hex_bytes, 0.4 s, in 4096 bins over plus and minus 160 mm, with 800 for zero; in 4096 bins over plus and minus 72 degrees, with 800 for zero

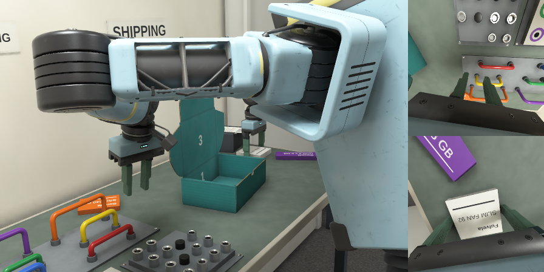R 167 451 1459, -1 100 -1, -54 -1 -84, 110. L -161 335 852, -12 98 13, -74 0 -68, 34. Base. Camera 1265, -1 26 97, 100 4 0

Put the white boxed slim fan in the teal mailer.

800800800800800800095800800800800800800B1B800800800
